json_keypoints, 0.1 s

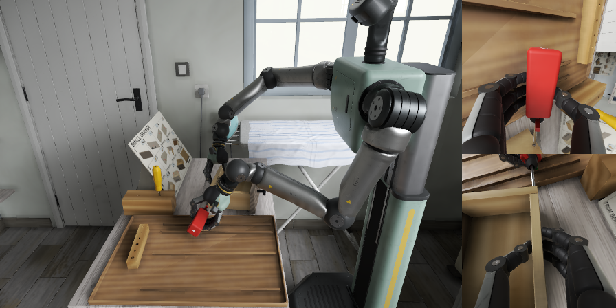R 580 -128 57, 9 63 -77, 98 -19 -4, 8, tips 0 -15 143, 23 11 146, 0 11 146, -23 11 146. L 617 124 56, 56 -3 -82, 81 -15 56, 35, tips 0 28 145, 23 -25 146, 0 -25 146, -23 -25 146. Base. Camera 483 1022 725, 2 -91 -42, -100 -2 -2
{"right": {"points": [568.5, -203.8, 149.5, 565.9, -125.2, 57.8, 593.7, -130.6, 56.7], "thumb": [0.0, -15.2, 143.2], "index": [23.0, 10.9, 145.9], "middle": [0.0, 10.8, 145.5], "ring": [-23.0, 10.6, 145.9]}, "left": {"points": [548.9, 128.2, 155.5, 639.2, 120.2, 72.1, 594.1, 128.8, 40.9], "thumb": [0.0, 28.2, 144.9], "index": [23.0, -24.9, 146.4], "middle": [0.0, -25.0, 145.9], "ring": [-23.0, -25.2, 145.8]}, "base": [0.0, 0.0, 0.000]}

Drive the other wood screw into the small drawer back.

{"right": {"points": [569.8, -195.1, 145.2, 570.7, -116.7, 53.8, 590.3, -120.4, 53.0], "thumb": [0.0, 15.9, 125.2], "index": [23.0, -7.2, 138.3], "middle": [0.0, -7.0, 137.9], "ring": [-23.0, -8.3, 136.9]}, "left": {"points": [546.4, 120.5, 155.8, 631.4, 111.8, 69.1, 598.5, 118.5, 45.8], "thumb": [0.0, -8.6, 127.0], "index": [23.0, -6.9, 141.4], "middle": [0.0, -5.8, 139.9], "ring": [-23.0, -4.4, 139.0]}}
